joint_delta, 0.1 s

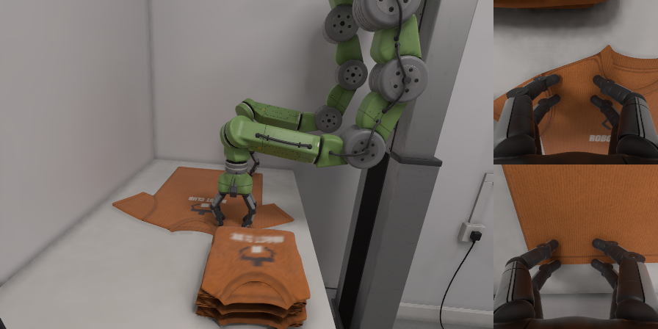R joints 5 -22 28 91 139 120 134, 380 -224 17, 0 0 -100, 100 0 0, 50, tips 18 -33 147, 18 33 146, -18 33 146, -18 -33 146. L joints -2 -21 26 92 139 121 -39, 379 184 17, 0 0 -100, 100 0 0, 49, tips 18 33 147, 18 -32 146, -18 -33 146, -18 33 146. Torso joints 779. Base. Camera 325 919 435, 4 -95 -32, -100 -6 7

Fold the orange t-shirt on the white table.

R499501497499503495504500t500500500i500500500m500500500r500500500 L499501498499502496503501t500500500i500500500m500500500r500500500
